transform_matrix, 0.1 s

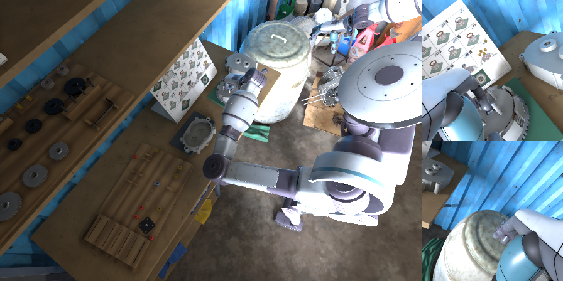R 299 -653 151, 0 0 -100, 94 -35 0, 119, tips 21 -14 152, 30 130 154, 6 130 155. L 644 -225 61, 7 -1 -100, -98 20 -7, 27, tips 24 -25 134, 25 -90 136, 9 -56 78. Base. Camera 324 556 1185, 23 -37 -90, -89 -44 -5
right matrix: 0.350 0.937 -0.005 0.299 0.937 -0.350 -0.003 -0.653 -0.005 -0.003 -1.000 0.151; gripper: 0.119; thumb: 0.021 -0.014 0.152; index: 0.030 0.130 0.154; middle: 0.006 0.130 0.155
left matrix: -0.197 -0.978 0.075 0.644 -0.980 0.197 -0.007 -0.225 -0.008 -0.074 -0.997 0.061; gripper: 0.027; thumb: 0.024 -0.025 0.134; index: 0.025 -0.090 0.136; middle: 0.009 -0.056 0.078
base: 0.000 0.000 0.000

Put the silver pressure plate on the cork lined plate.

right matrix: 0.349 0.937 -0.005 0.299 0.937 -0.350 -0.003 -0.654 -0.005 -0.003 -1.000 0.151
left matrix: -0.197 -0.978 0.071 0.644 -0.980 0.197 -0.007 -0.222 -0.007 -0.071 -0.997 0.075; gripper: 0.028; thumb: 0.024 -0.026 0.134; index: 0.024 -0.090 0.136; middle: 0.009 -0.056 0.079
